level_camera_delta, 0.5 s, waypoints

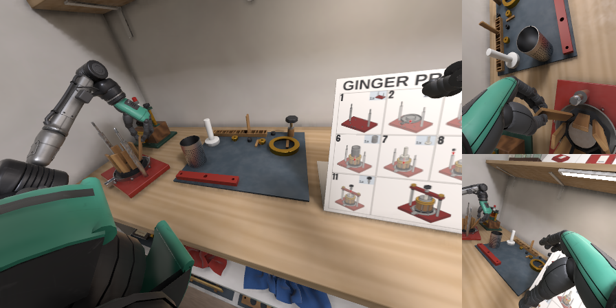R 191 93 99, -48 77 42, -13 -54 83, 96, tips 15 -12 123, 21 106 124, 4 106 125, -13 107 122, -28 104 102. L -380 221 502, -39 92 5, -91 -38 -18, 3, tips 15 -38 124, 24 -56 126, 7 -55 126, -10 -42 56, -22 -42 51. Base. Head 46 26. Camera 365, -10 57 81, 99 17 0

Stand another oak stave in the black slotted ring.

R500500500 L494510501500503493497t502485494i499507497m499508497r500500500l500500500 B500500500 E499500
